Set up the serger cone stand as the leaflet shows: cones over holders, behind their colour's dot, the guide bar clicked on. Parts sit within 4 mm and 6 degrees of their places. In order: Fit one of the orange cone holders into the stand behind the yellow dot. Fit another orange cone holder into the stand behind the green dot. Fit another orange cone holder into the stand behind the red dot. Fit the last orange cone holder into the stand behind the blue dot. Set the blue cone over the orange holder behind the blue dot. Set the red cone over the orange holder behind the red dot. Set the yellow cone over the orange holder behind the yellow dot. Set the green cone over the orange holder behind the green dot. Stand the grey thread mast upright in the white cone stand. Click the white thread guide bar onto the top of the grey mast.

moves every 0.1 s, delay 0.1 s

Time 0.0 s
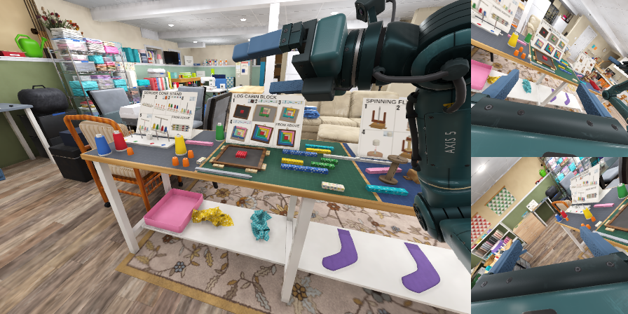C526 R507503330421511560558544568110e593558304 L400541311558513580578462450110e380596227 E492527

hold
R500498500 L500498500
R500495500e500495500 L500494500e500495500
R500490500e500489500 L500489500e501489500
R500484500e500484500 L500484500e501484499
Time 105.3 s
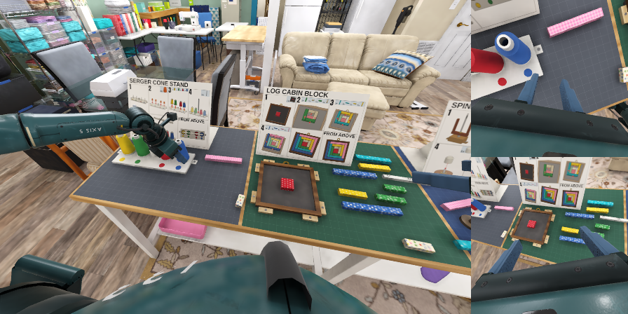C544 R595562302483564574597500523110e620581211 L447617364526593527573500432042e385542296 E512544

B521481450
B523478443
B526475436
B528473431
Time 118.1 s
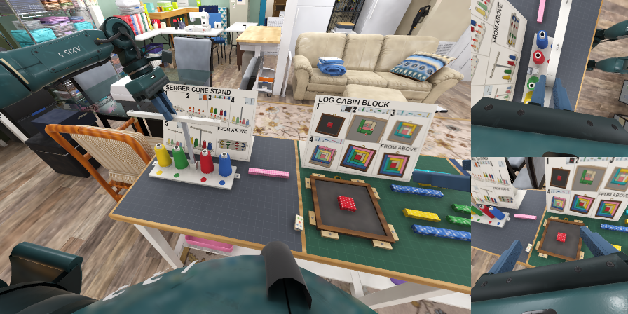C544 R595562302482564574597500523110e620580211 L451573364537593492480499402016e393532303 E512544

hold
L503500507
L507500515
L510500521501500500500
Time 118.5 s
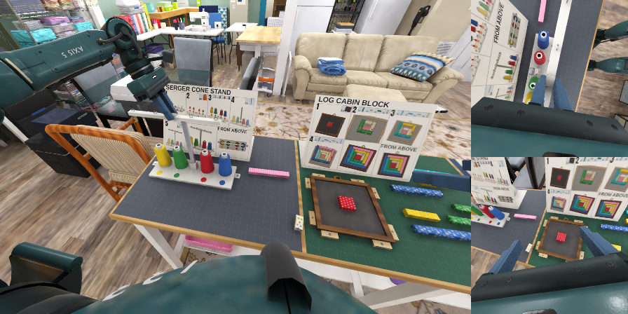C544 R595562302483564575597500523110e621580211 L451573366537593492480499402016e394532304 E512544

L511501522
L507505516
L503508507
L500509502
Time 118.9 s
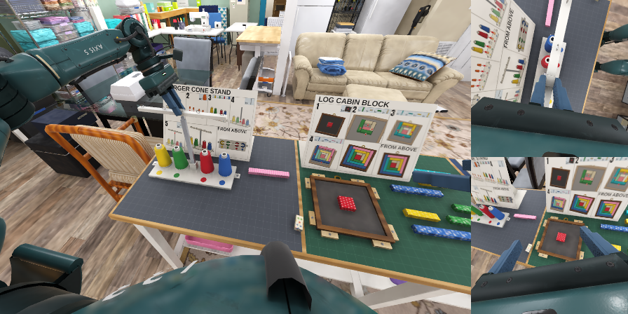C544 R594562302483564574597500523110e620580211 L455575373537593492479500402016e402532309 E512544

L500508500
L500505500
hold
hold
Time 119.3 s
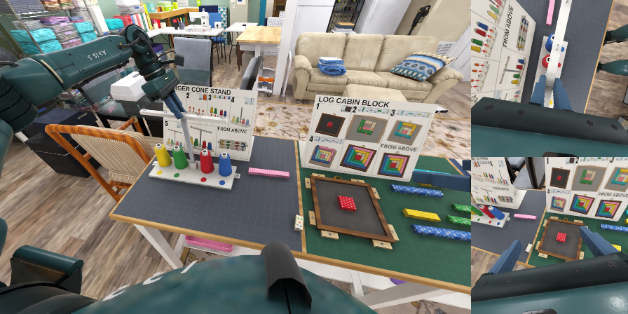C544 R595562302483564574597500523110e620580211 L455578373537593493480500402016e402533310 E512544

hold
L500501500
L500503500
L500505500
L500506500
L500506501
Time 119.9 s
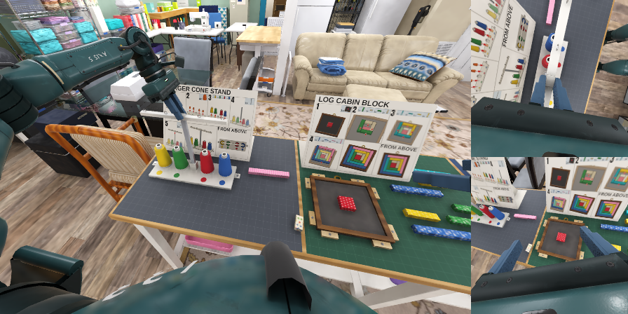C544 R595562302483564574597500523110e620580211 L455579373537593492480500402016e402533310 E512544

L500509501
L500511501
L500514501
L500516501
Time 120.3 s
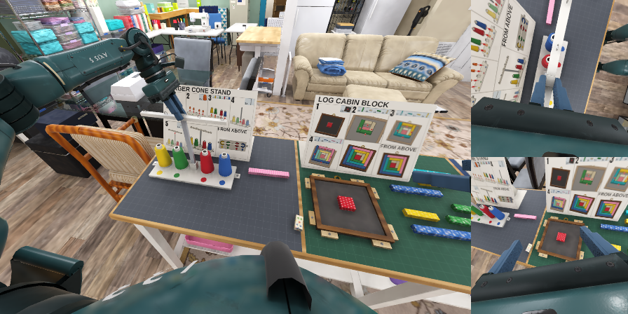C544 R594562302482564575597500523110e620581211 L455579374537593492480500402016e402534310 E512544

L500518501
L500520501
L500502501
hold
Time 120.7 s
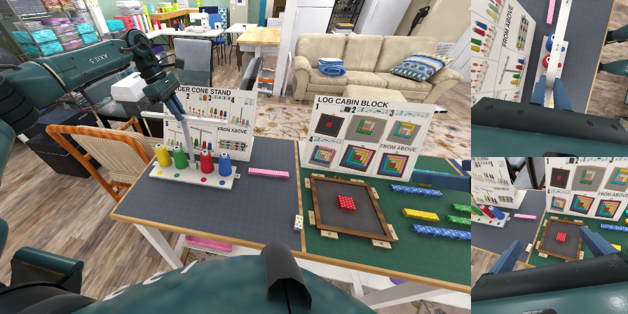C544 R594562302482564575597500523110e620581212 L455579374537593493480501402016e402534311 E512544

L500502501
hold
hold
hold
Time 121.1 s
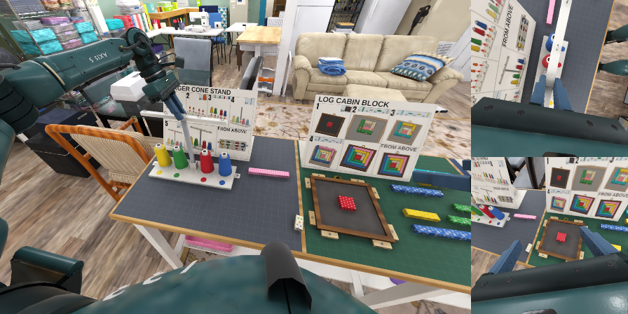C544 R594562302482564575597500523110e620580211 L455579374537593493480500402016e402534310 E512544

L500500501
hold
hold
hold
L500501500500500500530
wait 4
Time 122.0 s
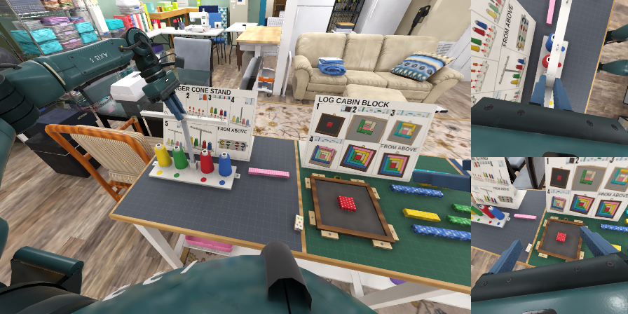C544 R595562302483564575597500523110e620580211 L455579374537593492480500402016e402534310 E512544

hold
L500500500
hold
hold
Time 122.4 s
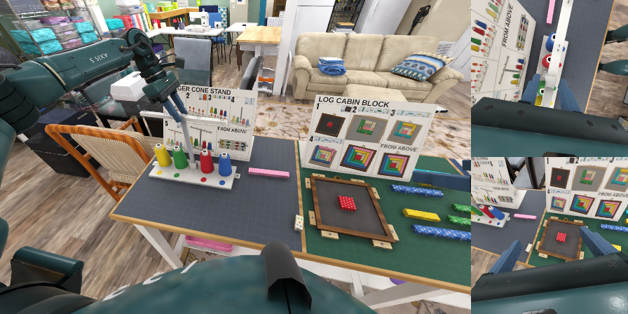C544 R595562302482564574597500523110e620580211 L455579374537593492480500402040e402534310 E512544

hold
L499497500
L497490500
L494481496
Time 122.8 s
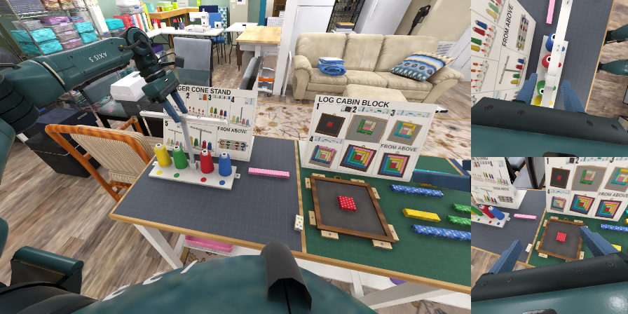C544 R595562302482564574597500523110e620580211 L455579374537593492480500402046e402534310 E512544

L490472488
L487470476
L487479461
L489490450
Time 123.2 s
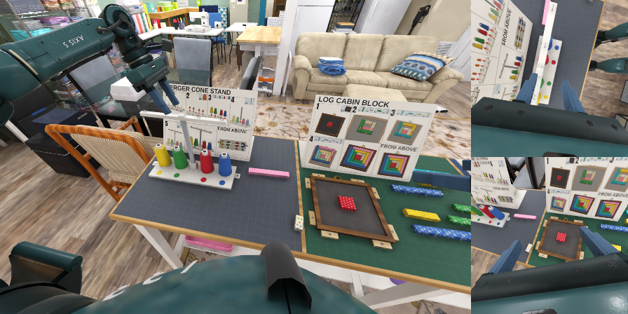C544 R595562302482564574597500523110e620580211 L450567366537593493480500402046e397530306 E512544

L490496446
L490498446
L490499445
L493497451
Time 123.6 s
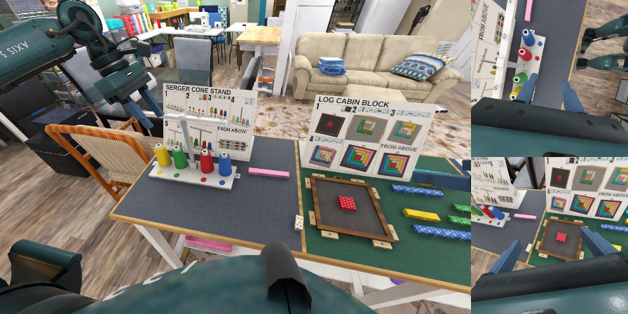C544 R595562302482564574597500523110e620580211 L446565344537593493480501402046e382532291 E512544

L497494466
L502492485
L505494503
L506496511e506493509
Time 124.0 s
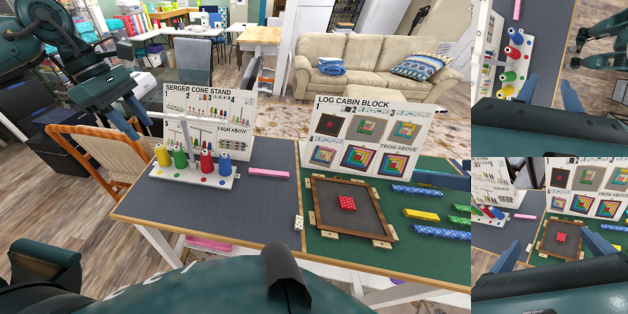C544 R595562302482564575597500523110e620580211 L444562332537593493480501402046e375534282 E512544

L503498508
hold
hold
hold
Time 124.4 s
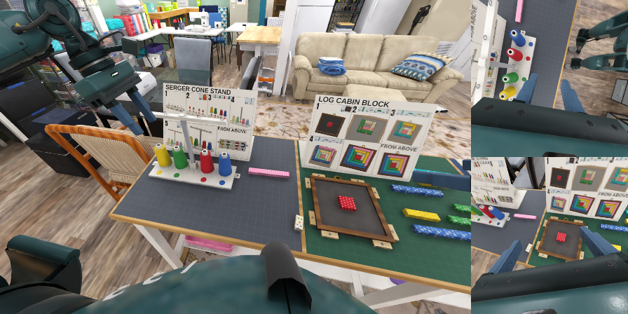C544 R595562302483564574597500523110e620580211 L446561334537593492479500402046e377532285 E512544

hold
hold
hold
hold
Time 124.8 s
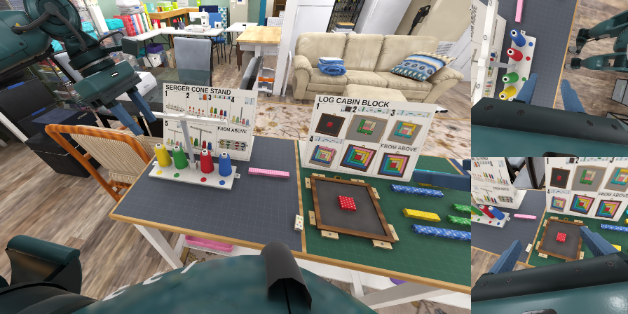C544 R595562302483564574597500523110e620580211 L446561334537593492480500402046e377532285 E512544

hold
hold
hold
hold
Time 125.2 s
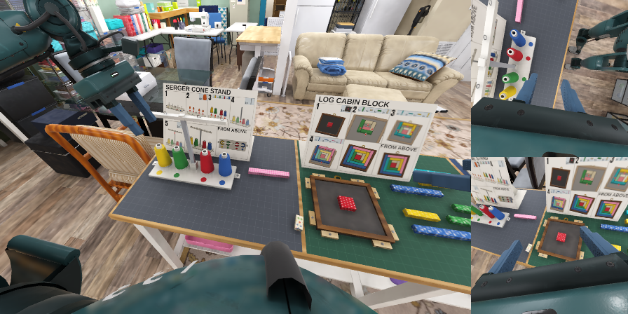C544 R595562302483564574597500523110e620580211 L446561334537593492480500402046e377532285 E512544

done
